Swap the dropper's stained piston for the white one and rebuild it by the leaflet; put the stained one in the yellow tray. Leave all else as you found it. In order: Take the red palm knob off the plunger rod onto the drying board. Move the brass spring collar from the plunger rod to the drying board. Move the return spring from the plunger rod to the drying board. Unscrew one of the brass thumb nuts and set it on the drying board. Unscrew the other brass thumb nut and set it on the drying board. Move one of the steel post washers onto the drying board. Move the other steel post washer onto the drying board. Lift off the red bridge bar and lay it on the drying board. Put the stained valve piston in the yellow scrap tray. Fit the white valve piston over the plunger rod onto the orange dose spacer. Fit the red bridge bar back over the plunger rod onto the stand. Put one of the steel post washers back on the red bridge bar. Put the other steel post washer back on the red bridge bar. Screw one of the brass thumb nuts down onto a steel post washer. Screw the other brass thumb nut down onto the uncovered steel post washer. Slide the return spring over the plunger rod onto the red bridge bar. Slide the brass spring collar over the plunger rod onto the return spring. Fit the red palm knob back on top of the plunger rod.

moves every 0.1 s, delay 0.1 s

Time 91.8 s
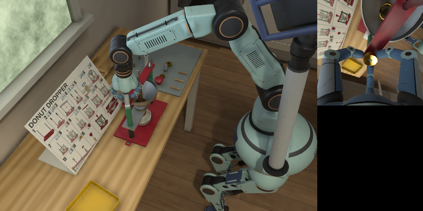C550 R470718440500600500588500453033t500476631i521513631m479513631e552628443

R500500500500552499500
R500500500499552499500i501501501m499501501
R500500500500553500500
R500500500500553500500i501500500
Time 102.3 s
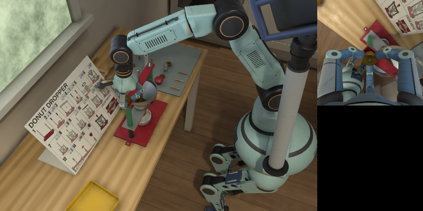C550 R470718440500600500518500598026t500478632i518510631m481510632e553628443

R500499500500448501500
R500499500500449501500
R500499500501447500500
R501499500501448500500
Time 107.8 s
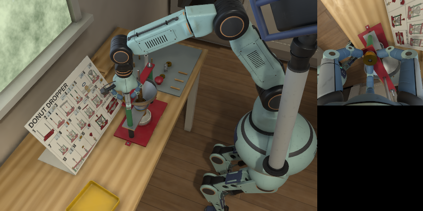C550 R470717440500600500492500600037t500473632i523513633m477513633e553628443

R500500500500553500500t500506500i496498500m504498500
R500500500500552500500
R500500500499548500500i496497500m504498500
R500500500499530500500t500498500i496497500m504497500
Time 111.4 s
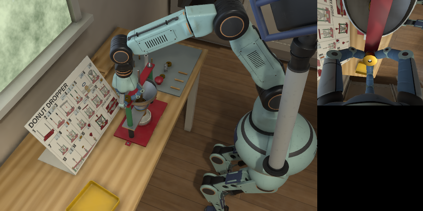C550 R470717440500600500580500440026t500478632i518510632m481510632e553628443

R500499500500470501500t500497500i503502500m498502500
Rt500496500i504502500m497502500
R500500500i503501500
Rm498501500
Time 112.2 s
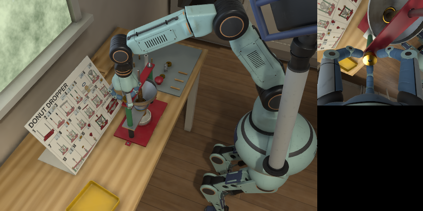C550 R470717440500600500595500469036t500474632i522513633m477513633e553628443

R500500500500552500500
R500500500500553499500
R500500500499552499500
R500500500499552500500
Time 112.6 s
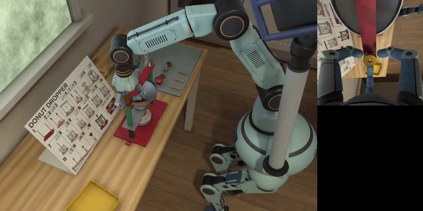C550 R470717440500600500555500417037t500474632i523513633m477513633e553628443

R500500500500552500500
R500500500500551499500
R500500500500551499500
R500500500500553500500
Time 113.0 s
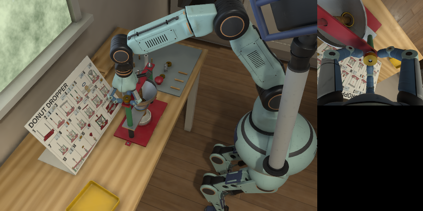C550 R470717440500600500480500402037t500474632i523513633m477513633e553628443

R500500500500553500500
R500500500500553500500
R500500500499552500500
R500500500499552500500
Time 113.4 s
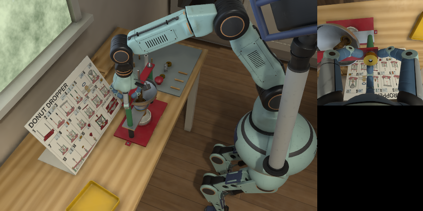C550 R470717440500600500411500454037t500474632i523513633m477513633e553628443

R500500500500552499500
R500500500500552499500
R499500500500553500500
R500500500499553500500
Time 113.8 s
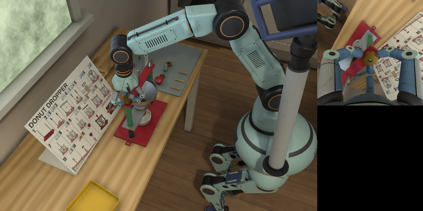C550 R470717440500600500405500530037t500474632i523513633m477513633e553628443

R500500500499552500500
R500500500500551500500
R500500500500551499500
R500500500500553499500
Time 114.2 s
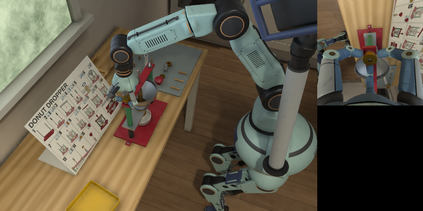C550 R470717440500600500454500589037t500474632i523513633m477513633e553628443

R500500500500553500500
R500500500500551500500
R500500500500552500500t500505500i496497500m505498500
R500500500500552500500
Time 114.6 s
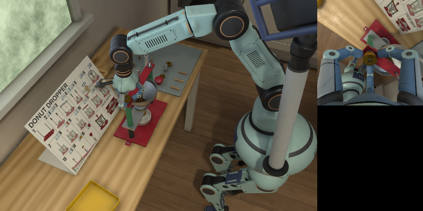C550 R470717440500600500531500595037t500474632i523513633m477513633e553628443

R500500500500548500500i496497500m505498500
R500500500500531500500t500498500i496498500m504497500
Rt500500499i498499498m502498498
Rt500504498i494497496m506495496
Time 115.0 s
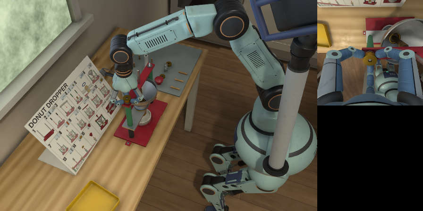C550 R470717440500600500583500556029t500477633i519511633m481512633e553628443

Rt500507496i490495493m510494492
R500500500500497500500t500507497i490495494m511493493
R500499500500478500500t500506497
R500499500500458500500t500505498i492496496m508495496
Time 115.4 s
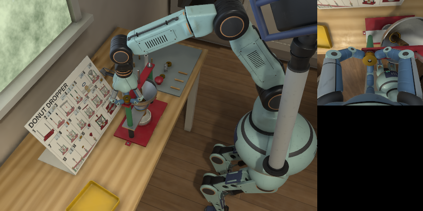C550 R470717440500600500582500557027t500478631i518510631m482511632e553628443

R500499500500450500500t500504498i494497497m507497496
R500499500500448500500t500505497i493496496m509496495
R500499500500448500500t500506497i492495495m510495494
R500499500500448501500i491495495
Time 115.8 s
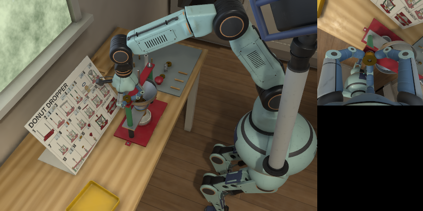C550 R470717441500600500536500593027t500478632i518510632m482510632e553628443

R501500500500448501500
R501499500500448500500
R501499500500448500500
R501499500500447500500
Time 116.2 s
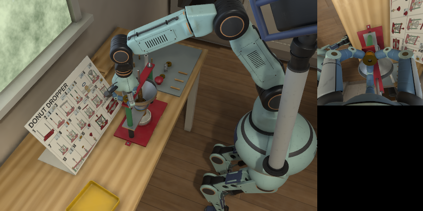C550 R470717440500600500451500587026t500478632i518510632m482510632e553628443

R501499500500448501500
R501500500500448501500
R501499500501447500500
R501499500501448500500i491494494m510496494
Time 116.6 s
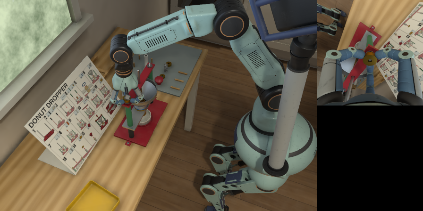C550 R470717440499600500403500526026t500478631i518511632m482510632e553628443

R501500500500448500500
R501499501500448501500
R500499501500447501500
R500499501500447500500
